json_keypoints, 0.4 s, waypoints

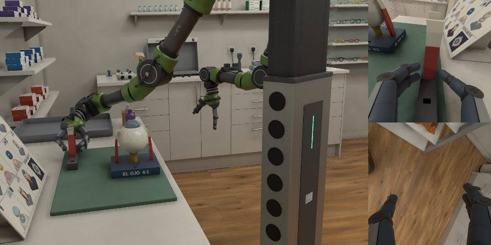R 538 -222 9, 42 0 -91, 91 0 42, 126, tips 0 -75 146, 12 74 147, -12 74 147. L 439 562 59, -77 44 -47, 50 87 0, 36, tips 0 27 146, 12 -26 147, -12 -26 147. Base. Camera -790 1147 448, 72 -66 -23, -68 -73 -2
{"right": {"points": [488.1, -222.2, 118.4, 472.2, -222.0, -21.2, 604.8, -222.1, 40.2], "thumb": [0.0, -74.9, 145.6], "index": [11.5, 73.7, 146.7], "middle": [-11.5, 73.7, 146.7]}, "left": {"points": [530.7, 509.5, 115.3, 452.9, 586.7, 59.0, 424.8, 537.8, 59.0], "thumb": [0.0, 27.3, 145.6], "index": [11.5, -26.4, 146.8], "middle": [-11.5, -26.0, 146.6]}, "base": [0.0, 0.0, 0.000]}

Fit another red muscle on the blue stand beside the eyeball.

{"right": {"points": [488.2, -222.8, 118.5, 472.0, -222.5, -21.1, 604.7, -223.0, 40.0], "index": [11.5, 73.6, 146.8], "middle": [-11.5, 73.6, 146.8]}, "left": {"points": [530.6, 509.6, 114.9, 448.9, 579.9, 58.2, 428.4, 543.8, 58.1], "thumb": [0.0, 19.1, 145.6], "index": [11.5, -16.7, 146.9], "middle": [-11.5, -17.9, 146.6]}, "base": [-0.3, 0.1, 0.000]}
